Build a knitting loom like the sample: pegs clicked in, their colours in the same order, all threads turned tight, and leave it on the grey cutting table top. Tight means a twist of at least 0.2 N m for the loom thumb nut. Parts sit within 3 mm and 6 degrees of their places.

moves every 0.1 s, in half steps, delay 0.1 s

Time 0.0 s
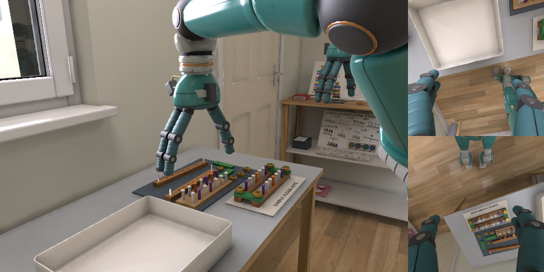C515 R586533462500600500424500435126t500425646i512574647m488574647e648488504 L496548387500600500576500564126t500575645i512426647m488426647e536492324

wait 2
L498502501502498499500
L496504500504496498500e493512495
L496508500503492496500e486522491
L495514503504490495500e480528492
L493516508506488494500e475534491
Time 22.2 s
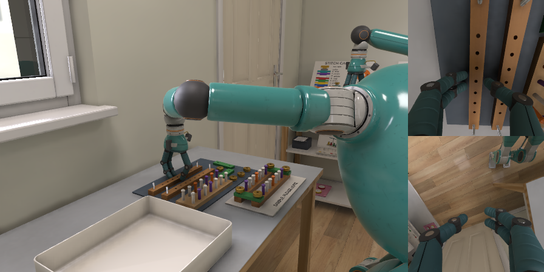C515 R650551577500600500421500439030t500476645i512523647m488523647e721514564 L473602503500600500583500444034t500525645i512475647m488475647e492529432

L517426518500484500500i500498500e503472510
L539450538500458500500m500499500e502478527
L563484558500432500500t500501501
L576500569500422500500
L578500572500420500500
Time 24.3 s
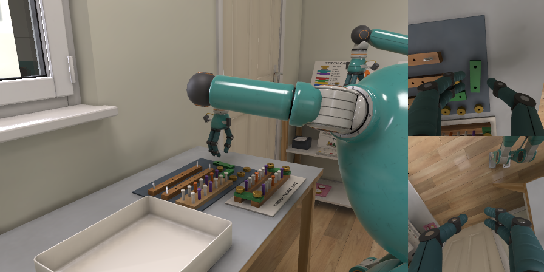C515 R650551577500600500421500439030t500476645i512523647m488523647e721514564 L512598539500600500567500574039t500529646i512473647m488473647e497530467

L500542500
L500532500
L500522500
hold
L500502500
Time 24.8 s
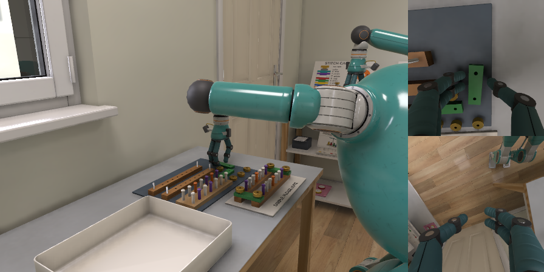C515 R650551577500600500421500439030t500476645i512523647m488523647e721514564 L512606539500600500565500576038t500528646i512473647m488473647e497534468

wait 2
Lt500494500i500505500m500505500
hold
Lt500494500i500505500m500505500
Lt500494500i500505500m500505500
Lt500494500i500505500m500505500
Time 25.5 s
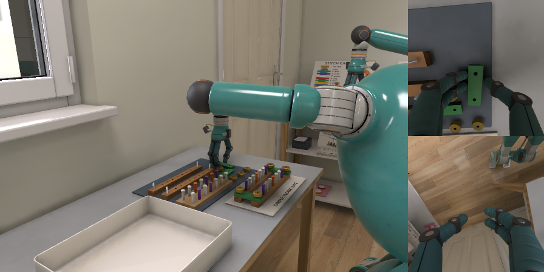C515 R650551577500600500421500439030t500476645i512523647m488523647e721514564 L512606539500600500565500576027t500522646i512478647m488478647e497534468

Lt500494500i500505500m500505500
Lt500498499i500501499m500501499
Lt500492497i500505498m500505498
Lt500486494i500509496m500510496
Lt500483493i500513496m500513496
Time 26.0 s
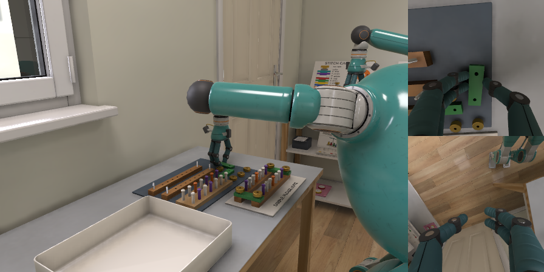C515 R650551577500600500421500439030t500476645i512523647m488523647e721514564 L512606539500600500565500576022t500519645i512481646m488480646e497534467

L500490500
L500466500
L493442497500498500500
L481424488500496500500
L459436471500494500500e491466461
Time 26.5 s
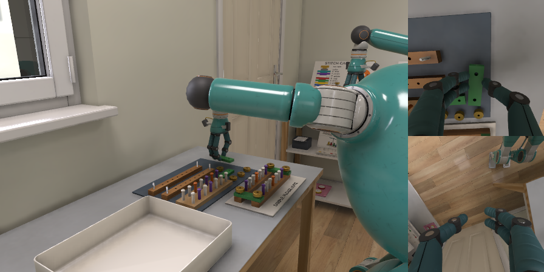C515 R650551577500600500421500439030t500476645i512523647m488523647e721514564 L510595538500600500564500577021t500519645i512481646m488481646e497529465

L432470452500488500500e486478445
L422498444500486500500e486492441
L428510450500488500500
L452514466500492500500
L479516484
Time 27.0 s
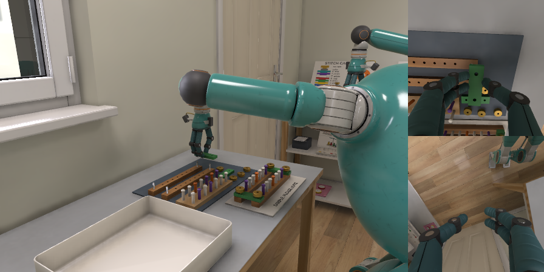C515 R649551577500600500421500439030t500476645i512523647m488523647e721514564 L493593525500600501556500583021t500519645i512481646m488481646e494526451

L495516496
hold
L501502502
hold
hold
hold
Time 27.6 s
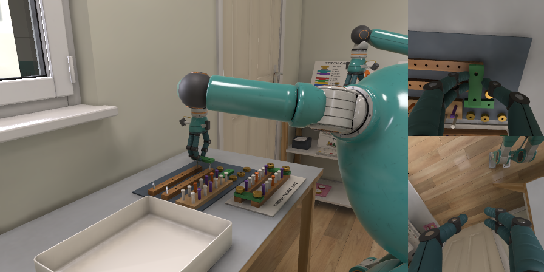C515 R650551577500600500421500439030t500476645i512523647m488523647e721514564 L492595525500600500556500583021t500519645i512481646m488481646e494527451

L501508502
L501514502500498500500
L503516501
L502514499
hold
hold
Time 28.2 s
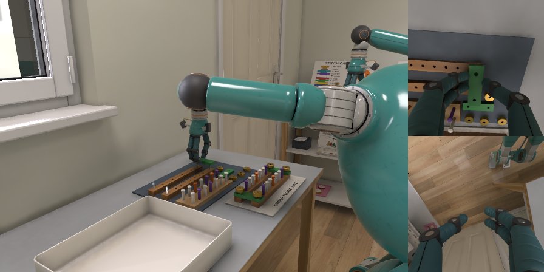C515 R650551577500600500421500439030t500476645i512523647m488523647e721514564 L493597525499600501555500584021t500519645i512481646m488481646e493528451

hold
L500502500
L500494500
L500492500
L500492500
hold
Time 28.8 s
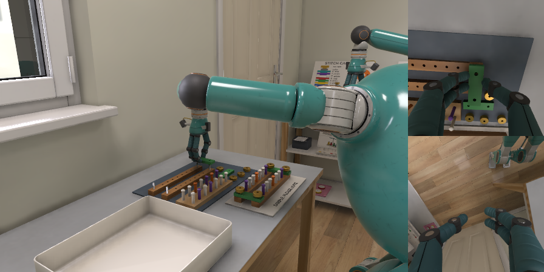C515 R650551577500600500421500439030t500476645i512523647m488523647e721514564 L493596525500600500555500584021t500519645i512481646m488481646e494528451

L500498500
L500498500
hold
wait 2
L502504499
L502510499
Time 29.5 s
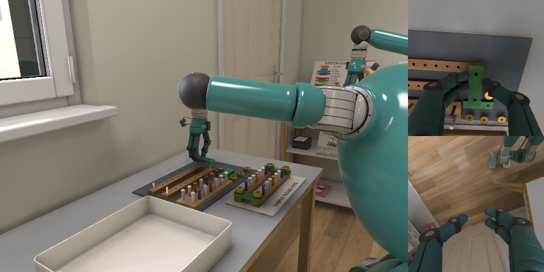C515 R650551577500600500421500439030t500476645i512523647m488523647e721514564 L493595525500600500555500584021t500519645i512481646m488481646e494528451

L499512498
L500510500
L500506500
hold
hold
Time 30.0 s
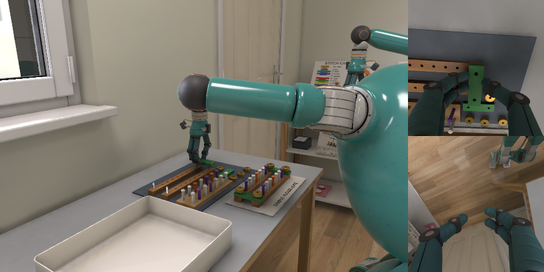C515 R650551577500600500421500439030t500476645i512523647m488523647e721514564 L493598525500600500555500584021t500519645i512481646m488481647e493529451

L500510500
L500518500
L500520500
L500514500
hold
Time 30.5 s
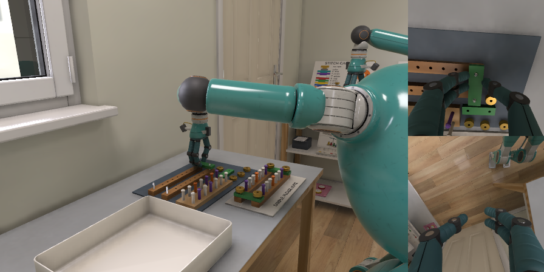C515 R650551577500600500421500439030t500476645i512523647m488523647e721514564 L493601525500600500555500584021t500519645i512481646m488481647e493530452

L500502500
hold
hold
Lt500489497i500510497m500510497
Lt500496499i500503499m500503499
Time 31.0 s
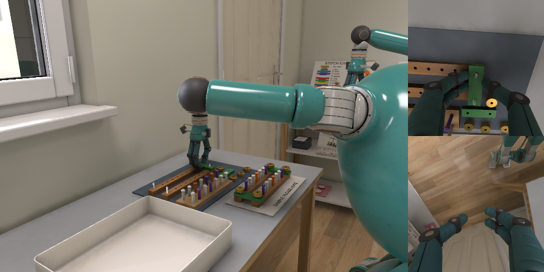C515 R650551577500600500421500439030t500476645i512523647m488523647e721514564 L493602525500600500555500584021t500519645i512481646m488481647e493530452

Lt500501500i500499500m500499500
Lt500502499i500498500m500498500
Lt500503499i500497500m500497500
Lt500503500i500496500m500496500
Lt500503500
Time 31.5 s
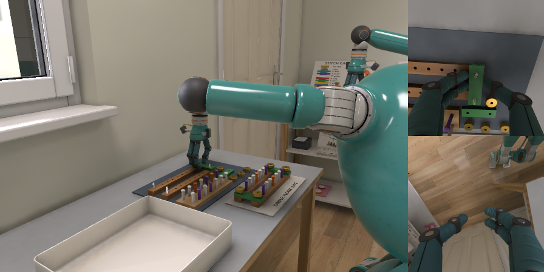C515 R650551577500600500421500439030t500476645i512523647m488523647e721514564 L493602525500600500555500584028t500523645i512478647m488478647e493530452

Lt500503500
hold
Li500499500
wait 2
L500476500t500499500i500502499m500502499
L502454499500504500500t500495499i500505499m500505499
L509452499500524500500t500499500i500502500m500502500
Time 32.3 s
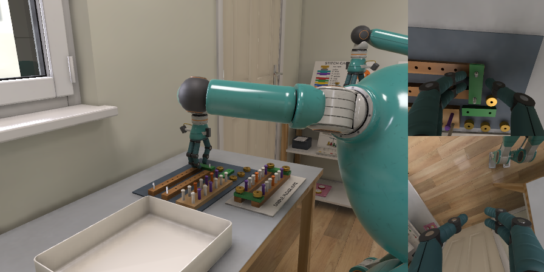C515 R650551577500600500421500439030t500476645i512523647m488523647e721514564 L493598525500600500555500583032t500525645i512476646m488476646e493528451

L514462501499546498500t500494499i500505499m500505499
L517476501499566498500t500501501i500499501m500499501e504488500
L519490500500580500500e503488501
L520498498500584500500t500503501e500498500
L520500498499586498500i500499500e500502500
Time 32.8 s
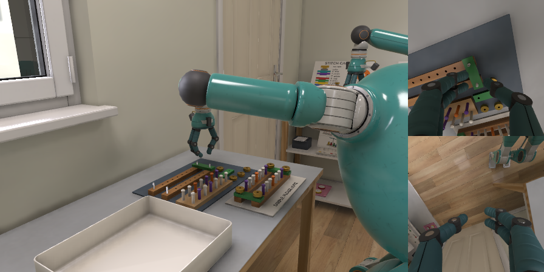C515 R650551577500600500421500439030t500476645i512523647m488523647e721514564 L497591525500600501591500541028t500523645i512478647m488478647e494526451

L521500499500586500500m500499500
L523500500500586500500
L523500500499586498500
L521500499499584498500
L522500498500586500500
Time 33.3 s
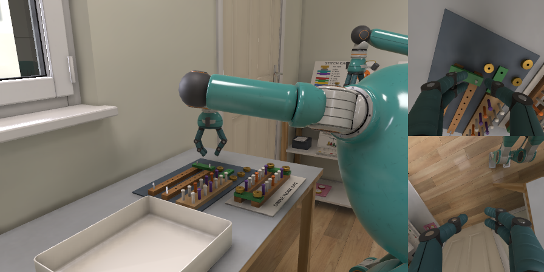C515 R650551577500600500421500439030t500476645i512523647m488523647e721514564 L503591525500600500592500461029t500524645i512477647m488477647e494527451

L521500499500584500500
L521502499500584500500e500498504
L521502499500584500500
L518506499500572500500
L513512499497556499500
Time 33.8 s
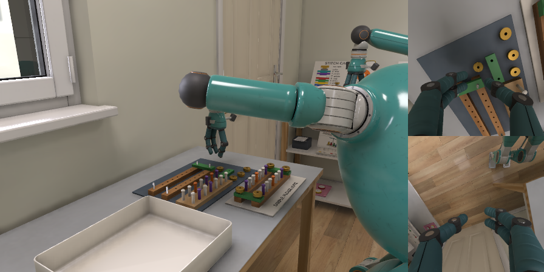C515 R650551577500600500421500439030t500476645i512523647m488523647e721514564 L509591525500600501537501407029t500524645i512477647m488477647e494528452

L507514500500532500500
L504516500500512500500
L502512499
L501506502
hold
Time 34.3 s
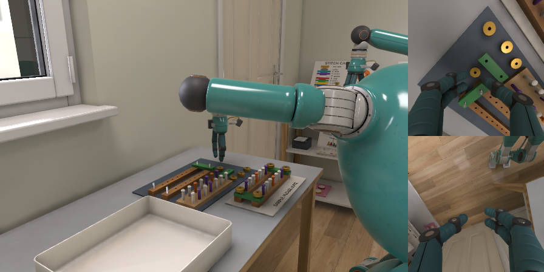C515 R650551577500600500421500439030t500476645i512523647m488523647e721514564 L510595524500600500517500401029t500524645i512477647m488477647e494529452

L500502500
hold
hold
hold
L501518497
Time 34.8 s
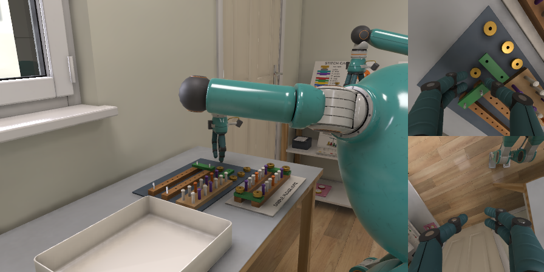C515 R650551577500600500421500439030t500476645i512523647m488523647e721514564 L511595525500600500517500401029t500524645i512477647m488477647e494529452

L501538497
L500544500
L500542500
L500530500
L502516499
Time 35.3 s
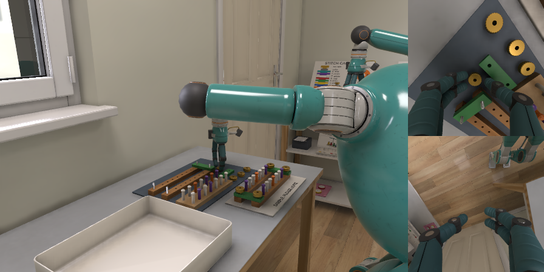C515 R650551577500600500421500439030t500476645i512523647m488523647e721514564 L511605524500600500517500401029t500524645i512477647m488477647e493534453

L500506500
L500504500
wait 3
Lt500495500i500505500m500505500
hold
Lt500495500i500505500m500505500
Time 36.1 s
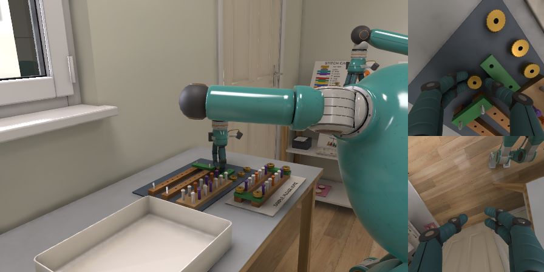C515 R650551577500600500421500439030t500476645i512523647m488523647e721514564 L511606524500600500517500401025t500522645i512479647m488479647e493534453

Lt500495500i500505500m500505500
Lt500495499i500504499m500504499
Lt500485493i500512495m500512495
Lt500476488i500519492m500519492
Lt500478489i500517493m500517493
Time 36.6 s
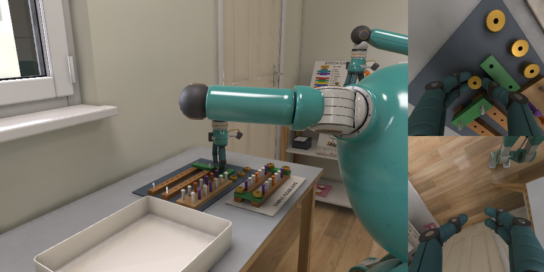C515 R650551577500600500421500439030t500476645i512523647m488523647e721514564 L511606524500600500517500401016t500516645i512484646m488483646e493534453

L500488500t500479490i500517493m500518493
L500466500e501480497
L497446499500494500500e501468495
L493434497500486500500
L493444497500466500500
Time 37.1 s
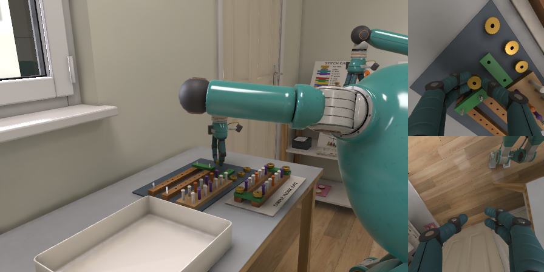C515 R650551577500600500421500439030t500476645i512523647m488523647e721514564 L510596524500600500522500402015t500516644i512484646m488483646e493529452

L496472498500440500500
L496492498500424500500
L496498498500418500500
L496498498500418500500e499494498
L496498498500418500500
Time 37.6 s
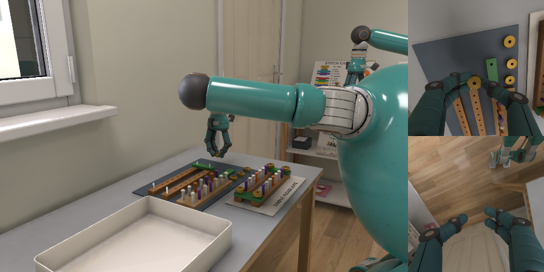C515 R650551577500600500421500439030t500476645i512523647m488523647e721514564 L509592523500600500579500439015t500516644i512484646m488483646e493527451

L497498499501418502500
L496500498501418502500
L496500498500418500500e499494498
L496500498500418500500
L497498499500418500500
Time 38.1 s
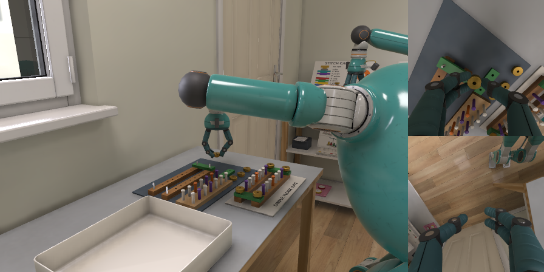C515 R650551577500600500421500439030t500476645i512523647m488523647e721513564 L508592523500600500599500512015t500516644i512484646m488483646e494526450

L496500498500418500500
Re500502500 L495498499501418502500e501490495
L495500496501418502500
L496498498500418500500
L496500498500418500500
